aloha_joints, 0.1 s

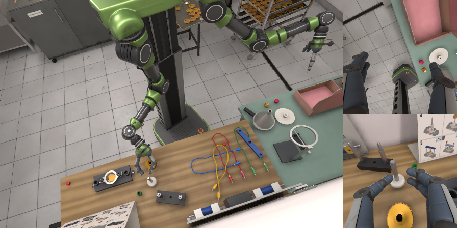R joints 65 -21 113 -113 80 -153, 386 -478 958, 74 -44 -50, -51 -86 0, 28, tips 0 -23 145, 12 22 146, -12 22 147. L joints 59 42 69 43 -113 91, 458 702 1069, 4 3 -100, 69 -73 0, 126, tips 0 75 145, 12 -74 147, -12 -74 147. Torso joints 716. Base. Camera 747 -428 2047, -45 22 -87, 58 81 -10
[1.023, 0.736, 1.202, 0.757, -1.978, 1.585, 1.00, 0.000, 0.075, 0.145, 0.012, -0.074, 0.147, -0.012, -0.074, 0.147, 1.133, -0.371, 1.977, -1.977, 1.394, -2.672, 0.22, 0.000, -0.023, 0.145, 0.012, 0.022, 0.146, -0.012, 0.022, 0.147, 0.716, 0.000, 0.000, 0.000]

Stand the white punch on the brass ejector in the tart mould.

[1.023, 0.736, 1.202, 0.757, -1.978, 1.585, 1.00, 0.000, 0.075, 0.145, 0.012, -0.074, 0.147, -0.012, -0.074, 0.147, 1.095, -0.370, 1.932, -1.947, 1.348, -2.727, 0.23, 0.000, -0.024, 0.145, 0.012, 0.022, 0.146, -0.012, 0.022, 0.147, 0.716, 0.000, 0.000, 0.000]
